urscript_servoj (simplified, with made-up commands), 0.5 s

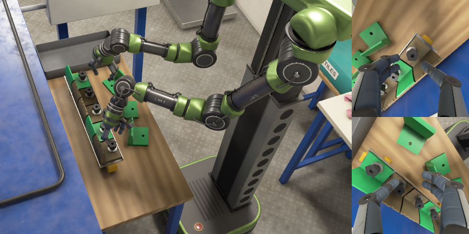R joints 22 -4 108 -14 -67 -159, 463 -403 1007, 0 0 -100, -74 67 0, 48, tips 0 -33 146, 12 32 146, -12 32 146. L joints -41 23 73 -38 -84 -108, 540 -89 1007, 0 0 -100, 85 53 0, 44, tips 0 31 146, 12 -30 146, -12 -30 146. Torso joints 816. Base. Camera 900 852 2438, -35 -51 -79, -89 44 11
right: servoj([0.3846, -0.0643, 1.8902, -0.2425, -1.1672, -2.7746])
right: rq_move(159)
right: set_thumb([0.000, -0.033, 0.146])
right: set_index([0.012, 0.032, 0.146])
right: set_middle([-0.012, 0.032, 0.146])
left: servoj([-0.7161, 0.4062, 1.2820, -0.6669, -1.4703, -1.8779])
left: rq_move(166)
left: set_thumb([0.000, 0.031, 0.146])
left: set_index([0.012, -0.030, 0.146])
left: set_middle([-0.012, -0.030, 0.146])
set_torso([0.816])
set_base([0.000, 0.000, 0.0000])

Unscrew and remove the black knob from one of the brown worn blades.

right: set_thumb([0.000, -0.032, 0.145])
left: servoj([-0.7039, 0.4178, 1.1198, -0.6763, -1.3295, -1.8143])
left: set_thumb([0.000, 0.032, 0.145])
left: set_index([0.012, -0.029, 0.146])
left: set_middle([-0.012, -0.029, 0.146])
set_base([0.000, 0.000, -0.0002])
